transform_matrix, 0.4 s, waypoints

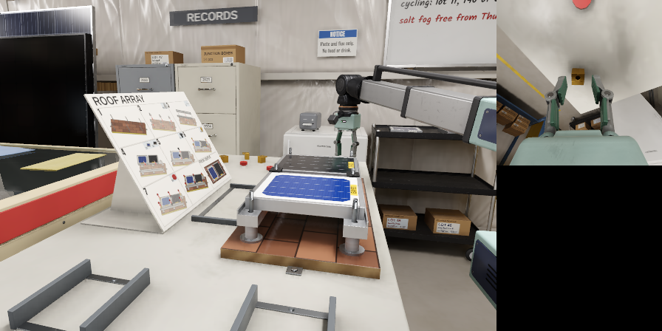R 742 397 937, 0 0 -100, 53 85 0, 44. Base. Camera -477 494 1157, 96 19 -22, 20 -98 0
matrix: -0.847 0.531 -0.001 0.742 0.531 0.847 -0.002 0.397 0.000 -0.003 -1.000 0.937; gripper: 0.044
base: 0.000 0.000 0.000

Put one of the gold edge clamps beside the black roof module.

matrix: -0.802 0.597 -0.002 0.740 0.597 0.802 -0.003 0.395 0.000 -0.003 -1.000 0.909
